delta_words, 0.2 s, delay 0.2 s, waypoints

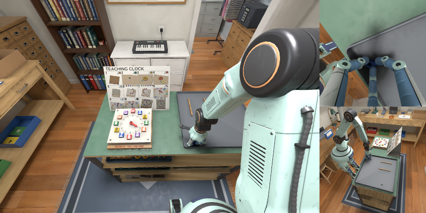R 198 682 307, 0 100 0, 78 0 62, 19, tips 0 -19 147, 13 7 145, -15 9 146. Base. Head 0 50. Camera 702, 0 77 64, 100 0 0

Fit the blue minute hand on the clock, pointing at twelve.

R right 15 away 20 cw 1 close 15t500502499i499500499m503498498 B500501500 E505501
